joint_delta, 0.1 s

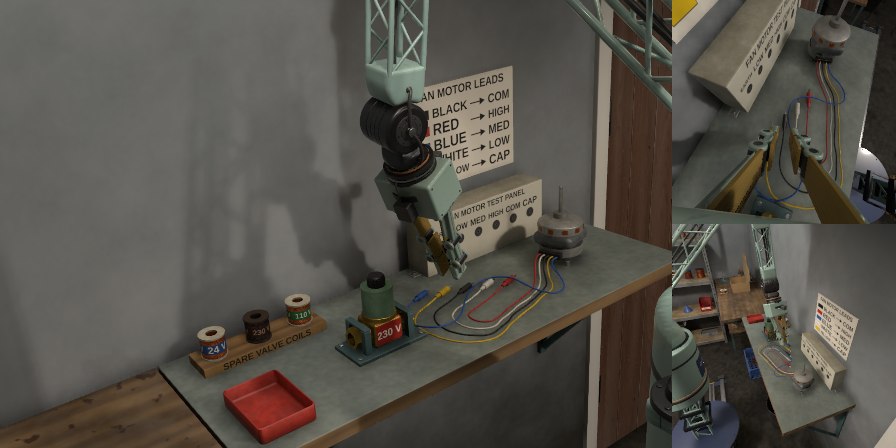R joints -12 42 131 104 -24 -19, 622 -14 80, 10 -39 -92, -97 -26 1, 22. Torso joints 230. Base. Camera -372 822 697, 80 -48 -37, -54 -83 -10

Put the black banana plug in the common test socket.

R502503505467509531500 B500500500
